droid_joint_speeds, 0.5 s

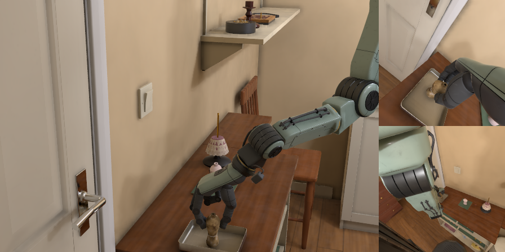R joints -51 14 72 -29 -61 54, 495 400 65, 0 0 -100, 99 11 0, 29, tips 19 32 148, 31 81 149, 8 79 149, -14 52 67. Torso joints 831. Camera 219 1504 713, 28 -90 -32, -95 -30 1

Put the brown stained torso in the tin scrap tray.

[-0.01, 0.01, 0.00, -0.01, -0.04, 0.02, 0.69, -0.002, -0.025, 0.004, 0.001, 0.020, 0.003, 0.000, 0.016, 0.003, 0.000, 0.000, 0.000, 0.000]
